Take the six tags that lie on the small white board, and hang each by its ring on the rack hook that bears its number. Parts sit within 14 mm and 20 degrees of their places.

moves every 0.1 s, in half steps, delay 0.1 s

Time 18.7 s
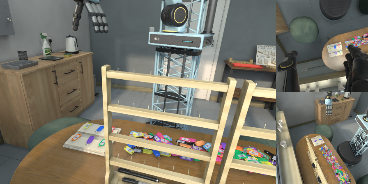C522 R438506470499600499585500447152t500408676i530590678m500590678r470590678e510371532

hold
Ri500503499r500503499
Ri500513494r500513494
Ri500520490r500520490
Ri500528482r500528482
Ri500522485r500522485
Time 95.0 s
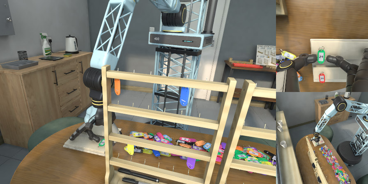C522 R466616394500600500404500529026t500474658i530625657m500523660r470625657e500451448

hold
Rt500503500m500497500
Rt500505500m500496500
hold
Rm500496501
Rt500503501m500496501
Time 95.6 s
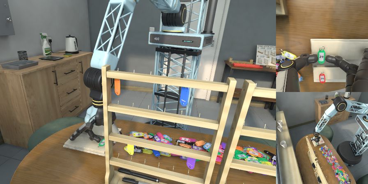C522 R467616394500600500404500529018t500478657i530625657m500519659r470625657e500451448

Rm500496501
Rt500503500
Rt500500499i500499501m500498499r500499501
Rt500501498i500493506m500496497r500495504
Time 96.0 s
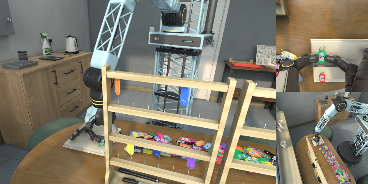C522 R467615394500600500404500529015t500479658i530625657m500517660r470625657e500451448

Rr500492507
R500496500t500503499i500493506m500495498r500492507
R501482501i500492506r500492506
R503460500
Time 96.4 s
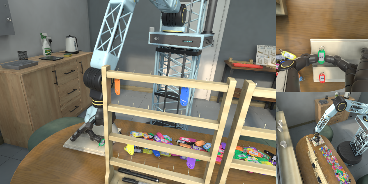C522 R466615394500600500404500529015t500478658i530619662m500517659r470617664e501450448

R503438497499498504500i500492506r500495504
R508420491499494510500i500492505r500494504
R518406487499488518500i500492505r500494504
R522398482496484524500r500497502
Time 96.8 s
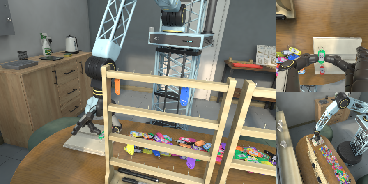C522 R468601393495600498404496526015t500479658i530609669m500517660r470610669e510436449

R526396481492484523500i500495503r500498501
R529396481489484517500i500495503r500498501
R534398482485484513500
R539402482479484508500r500497501
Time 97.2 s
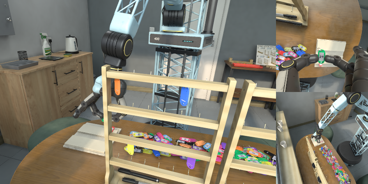C522 R473578389481598490403483515015t500479658i530603673m500517660r470606671e526417454

R545406482475482501500
R545406479472482498500i500499500r500497502
R545406479469484495500r500496502
R549408478470486494500
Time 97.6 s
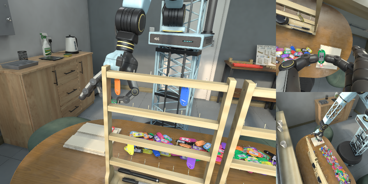C522 R483558384482593468402483506015t500479658i530601674m500517660r470603672e525399469

R548408479470488494500
R548408479472494492500
R548406479473500491500
R549408475473508491500
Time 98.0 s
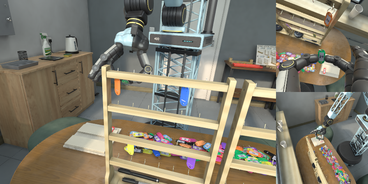C522 R493538380488585449401487503015t500479658i530601673m500517660r470600674e520387485

R549410472476518491500
R539428459480524489500
R520456442484528490500
R500484439487526493500
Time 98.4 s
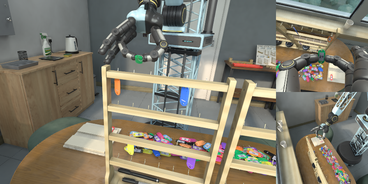C522 R502520372485576437402496519015t500479658i530601673m500517660r470600674e530382489

R496498452490516496500
R495502476496508499500
R494500492497504500500
hold
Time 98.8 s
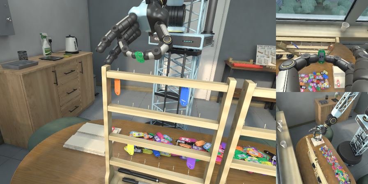C522 R501519364480573435404500529015t500479658i530601673m500517660r470600674e534384484

hold
hold
hold
R496504490
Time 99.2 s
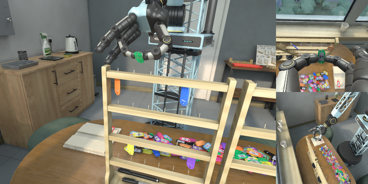C522 R501519364480573435404500530015t500479658i530601673m500517660r470600674e534384484

R490508479
R484514468
R482516464
R487518473
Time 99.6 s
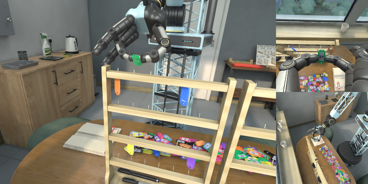C522 R499522357480573435404500529015t500479658i530601673m500517660r470600674e533388479

R493516487
R499514499
R503514508
R505514513
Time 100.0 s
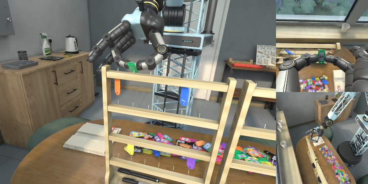C522 R498525356480573435404500529015t500479658i530601673m500517660r470600674e531390477

R503514514499502501500
R503514508492506503500
R506518503483508506500
R504520498473512511500
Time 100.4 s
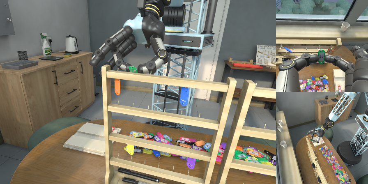C522 R499528358477570432405500532015t500479658i530601673m500517660r470600674e531392475

R506522497469514512500e494530469
R507520493468518514500
R501518490468522516500
R503518489469522518500
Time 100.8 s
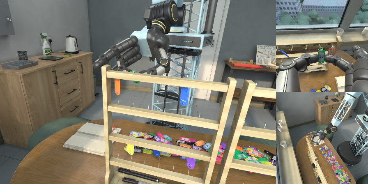C522 R499532357463552423410500543015t500479658i530601673m500517660r470600674e532399467

R501520487471522519500
R500520486471524519500
R501518487471524519500
R504514490475518515500
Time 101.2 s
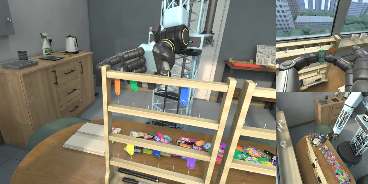C522 R499535354445529422418499557015t500479658i530601673m500517660r470600674e539412454

R501510493482514510500
hold
hold
R500502500499500501500
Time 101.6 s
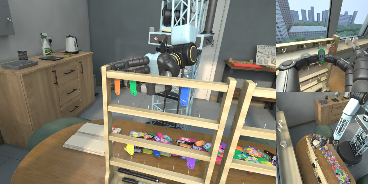C522 R499537353438518424423500563015t500478658i530601673m500517660r470600674e541418450

hold
hold
R500500500
hold
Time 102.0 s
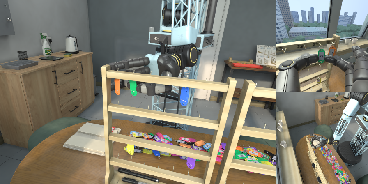C522 R499537353438517424422500563015t500478658i530601673m500517660r470600674e542419449

hold
hold
hold
hold
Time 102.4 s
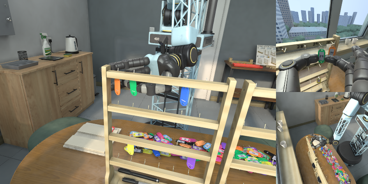C522 R499537353438517424422500563015t500478658i530601673m500517660r470600674e542419449

Rt500502499m500498500
Rt500501500m500499500
Rt500499500m500501500
hold
